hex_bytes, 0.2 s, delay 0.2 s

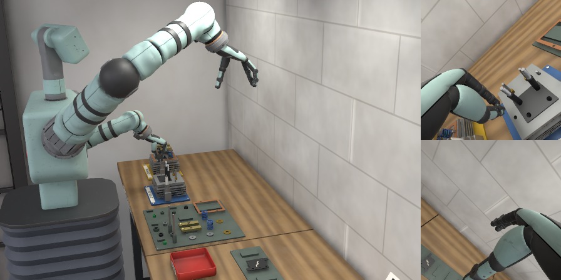R 61 292 1413, 0 100 0, 97 0 24, 81, tips 13 -10 103, 18 89 104, 3 90 105. L -227 735 2057, 4 100 -6, -96 2 -29, 0, tips 13 -30 105, 14 -44 106, 6 -37 57. Base. Camera 1756, -1 30 95, 100 3 0

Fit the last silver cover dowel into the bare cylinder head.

8008008008008008000008008008008008008008008008007F28078CF800800800FF1800800800800800800800800800800800800
